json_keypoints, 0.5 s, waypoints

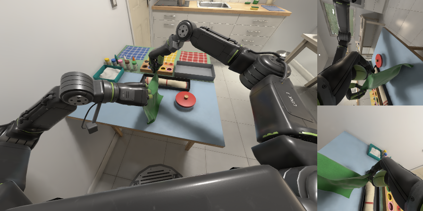R 583 -61 188, -1 12 -99, 48 87 10, 0, tips 13 46 123, 22 51 126, 7 53 128, -12 47 121, -28 49 109. L 383 6 192, 60 -29 -74, 34 94 -9, 0, tips 9 -50 122, 21 -46 124, 2 -54 129, -12 -47 122, -28 -49 109. Base. Camera 97 -10 518, 60 -9 -79, -14 -99 0
{"right": {"points": [584.4, -75.1, 307.2, 578.1, -69.7, 187.1, 587.7, -52.3, 189.0], "thumb": [13.2, 45.8, 122.9], "index": [21.7, 50.8, 125.8], "middle": [6.7, 53.3, 127.9], "ring": [-12.5, 46.7, 121.5], "little": [-27.7, 49.0, 109.3]}, "left": {"points": [310.9, 40.5, 281.6, 386.5, 15.2, 191.4, 379.8, -3.5, 193.2], "thumb": [8.7, -50.3, 121.6], "index": [21.3, -46.5, 124.3], "middle": [1.6, -54.3, 128.7], "ring": [-12.3, -47.3, 121.9], "little": [-27.5, -48.7, 109.1]}, "base": [0.0, 0.0, 0.000]}

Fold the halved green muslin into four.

{"right": {"points": [600.5, -35.4, 294.0, 591.7, -30.2, 174.0, 600.9, -12.5, 175.8], "thumb": [20.5, 80.3, 101.8], "index": [17.9, 27.0, 113.7], "middle": [4.8, 36.9, 119.5], "ring": [-12.5, 46.6, 121.5], "little": [-27.6, 49.8, 109.3]}, "left": {"points": [324.0, 78.1, 267.5, 400.4, 54.6, 177.5, 393.7, 35.8, 178.9], "thumb": [20.0, -80.6, 102.7], "index": [18.1, -26.9, 113.8], "middle": [5.5, -35.5, 118.3], "ring": [-12.3, -48.0, 121.9]}, "base": [0.8, -0.4, 0.000]}
